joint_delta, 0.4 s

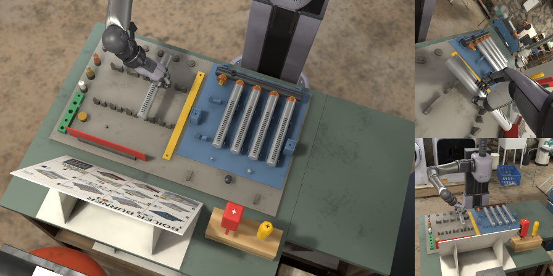R joints 99 74 74 91 -51 -74 -81, 448 -274 103, 0 -1 -100, 0 100 -1, 21, tips 13 22 104, 20 55 105, 5 56 105, -9 35 47. Torso joints 817. Base. Camera 1071 61 1344, -37 -11 -92, -33 94 3

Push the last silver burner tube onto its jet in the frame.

R459380534602444639688485t503527490i498486495m500487495r500500500 T502 B500500500
